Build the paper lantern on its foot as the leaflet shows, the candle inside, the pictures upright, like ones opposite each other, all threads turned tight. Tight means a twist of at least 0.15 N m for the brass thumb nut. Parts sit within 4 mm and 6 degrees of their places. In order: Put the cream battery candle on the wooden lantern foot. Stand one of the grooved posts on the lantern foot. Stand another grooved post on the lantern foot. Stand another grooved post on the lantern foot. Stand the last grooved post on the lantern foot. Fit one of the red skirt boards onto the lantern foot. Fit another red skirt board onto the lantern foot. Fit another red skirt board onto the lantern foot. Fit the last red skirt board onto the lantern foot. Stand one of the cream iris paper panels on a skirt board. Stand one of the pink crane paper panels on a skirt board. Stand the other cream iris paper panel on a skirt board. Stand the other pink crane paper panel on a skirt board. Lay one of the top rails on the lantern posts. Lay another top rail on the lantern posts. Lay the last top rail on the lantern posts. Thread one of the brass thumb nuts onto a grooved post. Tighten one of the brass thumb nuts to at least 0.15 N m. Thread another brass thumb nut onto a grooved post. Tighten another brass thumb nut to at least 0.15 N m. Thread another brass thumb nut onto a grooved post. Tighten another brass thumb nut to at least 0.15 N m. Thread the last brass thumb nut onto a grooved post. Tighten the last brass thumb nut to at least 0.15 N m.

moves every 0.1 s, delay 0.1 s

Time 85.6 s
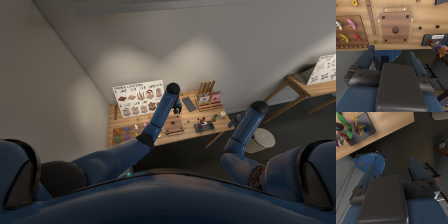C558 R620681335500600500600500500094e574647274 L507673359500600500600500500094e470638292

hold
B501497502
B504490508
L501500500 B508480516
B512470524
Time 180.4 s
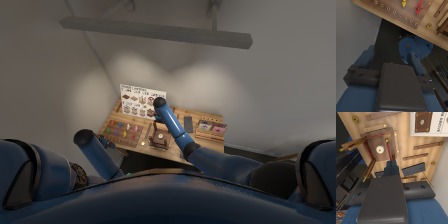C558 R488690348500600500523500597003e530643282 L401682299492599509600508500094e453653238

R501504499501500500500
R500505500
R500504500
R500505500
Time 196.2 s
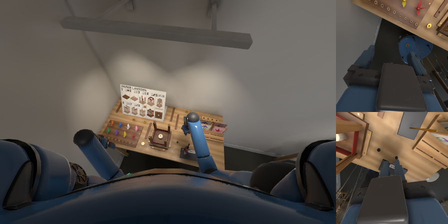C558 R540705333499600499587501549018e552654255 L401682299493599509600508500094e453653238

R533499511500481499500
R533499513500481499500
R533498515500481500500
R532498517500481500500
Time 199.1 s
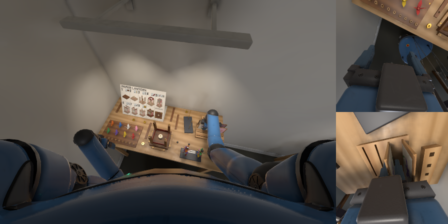C558 R579732355500600500522500598018e562646282 L401682299492599509600508500094e453653238

R500500499500500500482
hold
hold
hold
hold
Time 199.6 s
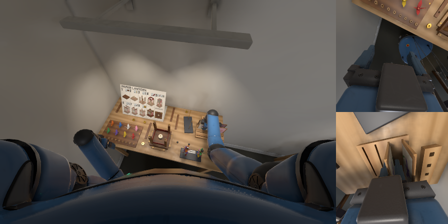C558 R579732355500600500522500598008e562646281 L401682299492599509600508500094e453653238

hold
hold
hold
R500490500
R500479500
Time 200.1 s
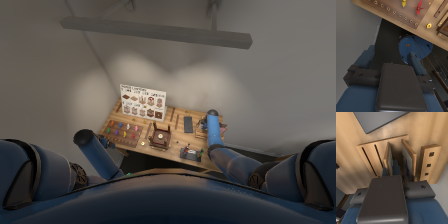C558 R579730355500600500522500597008e562647281 L401682299492599508600508500094e453653237

R500467500
R500457500
R500451500
R499448500
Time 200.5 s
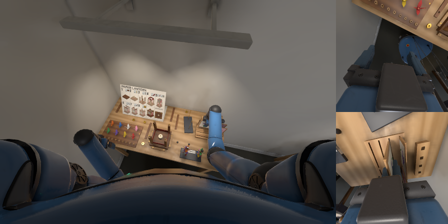C558 R580713355500600501522499597008e561648277 L401682299492599509600508500094e453653238

R493448498499500500500
R485452495
R473459491
R462467487
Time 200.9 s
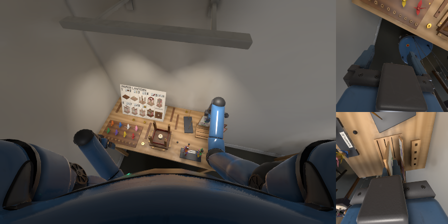C558 R573692353500600500522500597008e559649275 L401682299492599508600508500094e453653237

R455475483501500500500
R453483482502500500500
R451489481503500501500
R450492481504500501500
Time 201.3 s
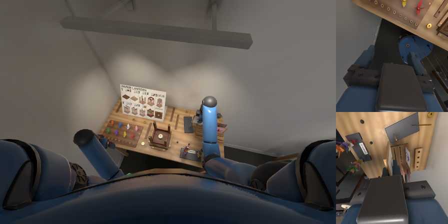C558 R553684345501600504522496597008e553651267 L401682299492599508600508500094e453653238

R450494481504500502500
R450494481503500503500
R449494480503500503500
R449494481503500503500
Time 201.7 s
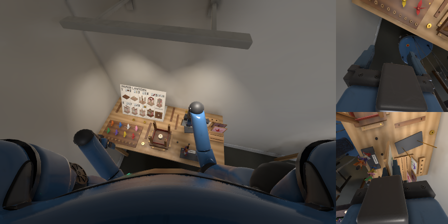C558 R531681336498600509523491597008e550653259 L401682299492599508600508500094e453653238

R449494481502499503500
R448493481501499503500
R448494481501500504500
R448494482501500504500
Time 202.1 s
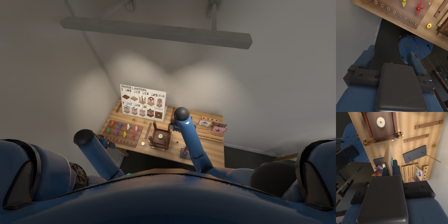C558 R508678328494599512523490597008e547653257 L401682299492599508600508500094e453653238

R448493482500500503500
R449494482499500503500
R454500485497500501500
R462507489495500499500
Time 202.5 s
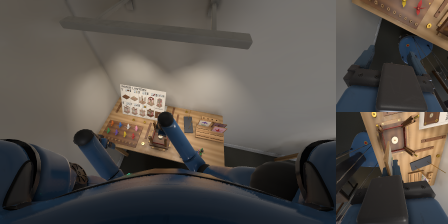C558 R487676320492599510523492597008e540652260 L401682299492599509600508500094e453653238

R476513494494499497500
R490517499494500496500
R497516502495500496500
R499513502496500496500
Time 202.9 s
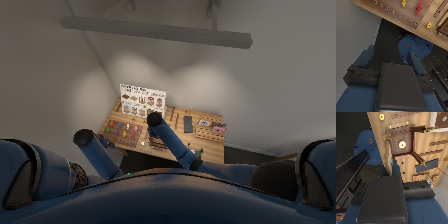C558 R481683319498600502522499597008e535650264 L401682299492599509600508500094e453653238

R499510500
R499506500
R500503500
R500502500
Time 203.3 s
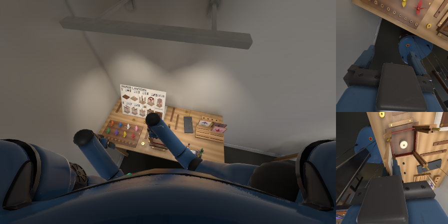C558 R480686319500600500523500597008e535650265 L401682299492599509600508500094e453653238

hold
hold
hold
R501501500
R501503500
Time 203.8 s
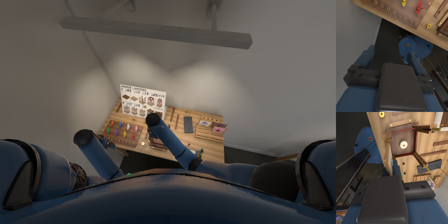C558 R480687319500600500523500597008e535650265 L401682299492599509600508500094e453653238

R501504500
R501504500
R500504500
R500504500
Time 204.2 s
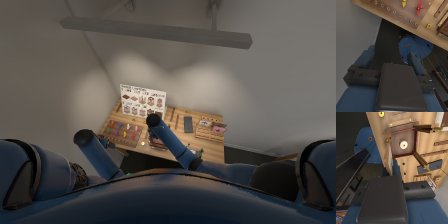C558 R481689319500600500523500597008e535650264 L401682299492599509600508500094e453653238

hold
hold
hold
R500511499
R500523499
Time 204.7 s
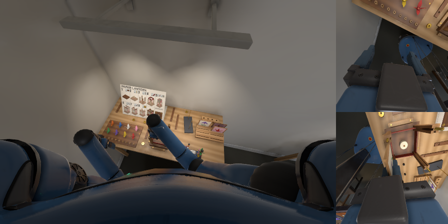C558 R481690319500600500523500597008e536650264 L401682299492599509600508500094e453653238

R500530500
R500534501
R500536500
R500534500
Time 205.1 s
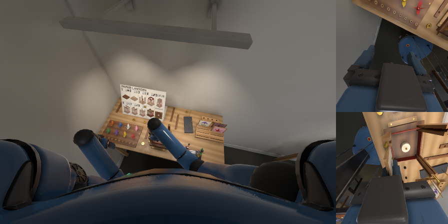C558 R481704319500600500523500597008e537651263 L401682299492599509600508500094e453653238

R500527500
R500520500
R501513500
R501508500500500500510
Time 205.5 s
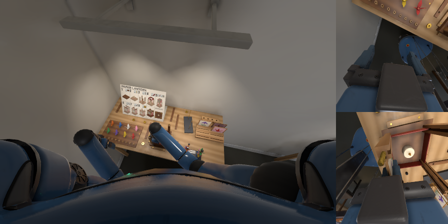C558 R481715319500600500523500597008e537651263 L401682299492599509600508500094e453653238

R500504500
hold
hold
hold
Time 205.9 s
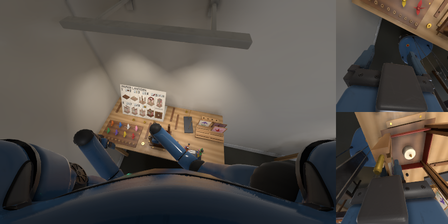C558 R481717319500600500523500597018e537651263 L401682299492599509600508500094e453653238

hold
hold
R500488499
R500475499
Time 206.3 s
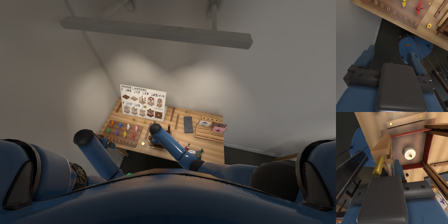C558 R481716319500600500523500597018e537651263 L401682299492599509600508500094e453653238

R500463500
R501454500
R506450502
R515454503
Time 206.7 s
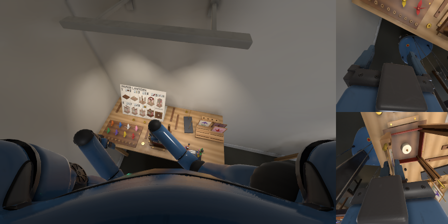C558 R481699319500600500522500597018e537651263 L401682299492599509600508500094e453653238

R531470507
R545486511
R552497512
R554502512
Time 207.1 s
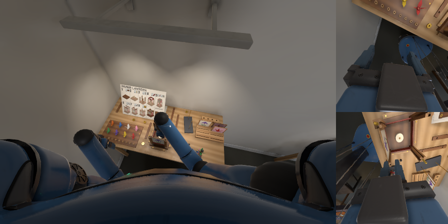C558 R496688323499600500522500597018e543652261 L401682299493599509600507500094e453653238

R554505512
R553507512
R552508512
R553508512
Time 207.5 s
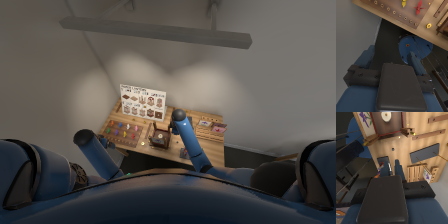C558 R519690328499600500522501597018e549653257 L401682299493599509600508500094e453653238

R553508512
R553508513
R554508513
R554508512
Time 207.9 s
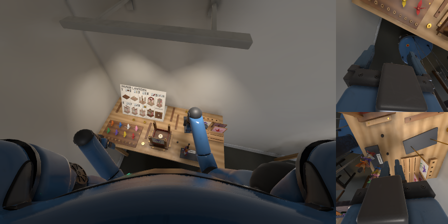C558 R542693333499600500522501597018e553653257 L401682299493599509600507500094e453653238

R553508512
R553508512
R553508512
R554508513501499499500
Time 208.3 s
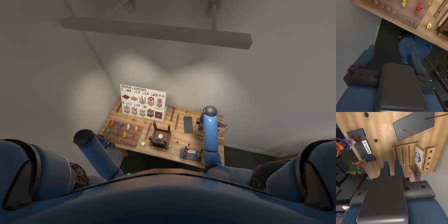C558 R565697339499600500522501597018e556653262 L401682299493599509600507500094e453653238

R554508513
R553508512500500499500
R554508512
R553508512
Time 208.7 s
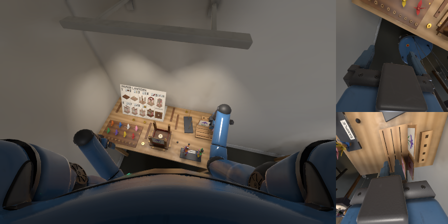C558 R588700344499600500522500598018e563650271 L401682299493599509600507500094e453653238

R548510511
R541513510
R527515506
R513515502
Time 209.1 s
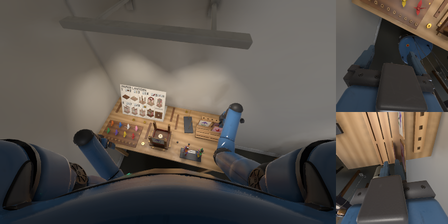C558 R607705348499600500522501598018e571646278 L401682299492599509600508500094e453653238

R504512500
R501507500
R500503500
R500502500
